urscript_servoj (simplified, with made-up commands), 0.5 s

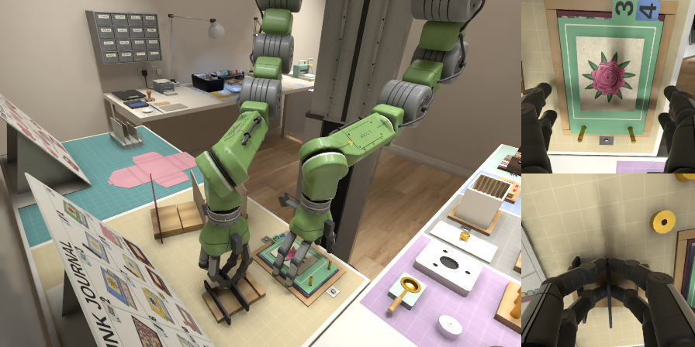R joints -18 19 29 42 35 -106 -103, 568 -34 34, 2 3 -100, -91 42 0, 0, tips 18 -7 146, 18 7 146, -18 8 146, -18 -7 147. L joints -17 -30 78 37 33 -103 32, 433 87 32, -1 -1 -100, -96 29 0, 126, tips 18 73 147, 18 -73 146, -18 -73 147, -18 73 146. Torso joints 789. Base. Camera 902 216 518, -76 -42 -49, -50 86 5
right: servoj([-0.3135, 0.3236, 0.4997, 0.7299, 0.6084, -1.8500, -1.8063])
right: rq_move(255)
right: set_thumb([0.018, -0.007, 0.146])
right: set_index([0.018, 0.007, 0.146])
right: set_middle([-0.018, 0.008, 0.146])
right: set_ring([-0.018, -0.007, 0.147])
left: servoj([-0.2971, -0.5158, 1.3624, 0.6439, 0.5744, -1.8017, 0.5663])
left: rq_move(0)
left: set_thumb([0.018, 0.073, 0.147])
left: set_index([0.018, -0.073, 0.146])
left: set_middle([-0.018, -0.073, 0.147])
left: set_ring([-0.018, 0.073, 0.146])
set_torso([0.789])
set_base([0.000, 0.000, 0.0000])

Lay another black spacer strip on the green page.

right: servoj([-0.3134, 0.2988, 0.5639, 0.7488, 0.6494, -1.9336, -1.7639])
right: set_thumb([0.018, 0.004, 0.140])
right: set_index([0.018, -0.012, 0.136])
right: set_middle([-0.018, -0.010, 0.136])
right: set_ring([-0.018, 0.014, 0.136])
left: servoj([-0.2966, -0.5535, 1.4445, 0.6567, 0.6139, -1.8833, 0.6057])
left: set_index([0.018, -0.073, 0.147])
